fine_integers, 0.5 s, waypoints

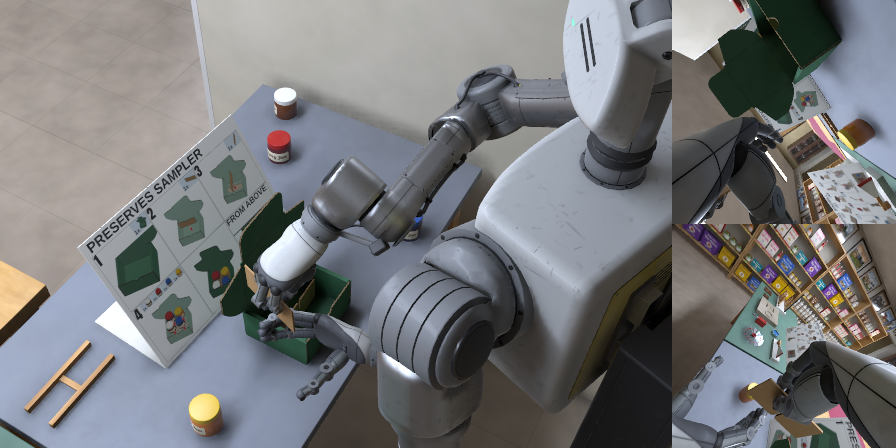R 408 203 304, 21 9 -97, -5 100 9, 0, tips 17 44 134, 25 59 135, 7 59 135, -11 47 60. L 368 232 191, 17 98 -4, -98 17 0, 104, tips 8 16 130, 25 -119 131, 6 -119 132, -11 -120 128. Base. Camera -226 613 1354, 50 -42 -76, -64 -77 0
40756,20300,30371,-541,29203,1337,0,1746,4385,13381,2516,5866,13516,710,5892,13491,-1063,4663,6043,36764,23160,19113,-11065,13200,10622,10370,804,1614,13001,2517,-11877,13114,633,-11860,13195,-1118,-11968,12759,0,0,0

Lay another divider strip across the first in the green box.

46709,10738,27906,-4054,29070,734,0,1750,5404,13079,2389,5260,13283,648,5528,13354,-1062,4672,6046,36734,23102,19131,-11073,13200,10616,10370,794,1528,13006,2523,-11946,13145,632,-11866,13189,-1112,-11973,12753,-5,0,1
